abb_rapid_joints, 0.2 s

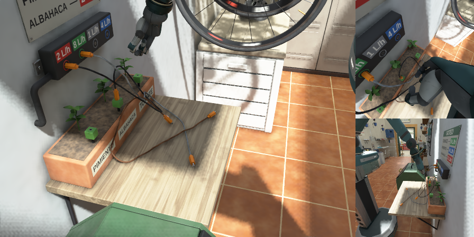R joints -1 41 101 17 91, 654 47 261, 28 61 -74, 22 -79 -57, 16, tips 17 25 107, 17 69 108, 6 43 74. Torso joints 815. Base. Camera 218 724 619, 34 -74 -58, -91 -41 -2
MoveAbsJ [-1.3,40.8,101.3,16.9,90.7], vmax, fine, tool0;
g_MoveTo 16.5;
Set_thumb [16.7,24.7,106.6];
Set_index [17.0,69.0,107.6];
Set_middle [5.9,43.3,73.9];
Set_torso [815.4];
Set_base [0.0,0.0,0.0];

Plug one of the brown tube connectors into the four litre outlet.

MoveAbsJ [1.9,42.5,108.9,1.9,80.4], vmax, fine, tool0;
g_MoveTo 17.1;
Set_thumb [16.8,24.3,106.5];
Set_index [16.6,69.3,107.7];
Set_middle [5.9,43.4,74.1];
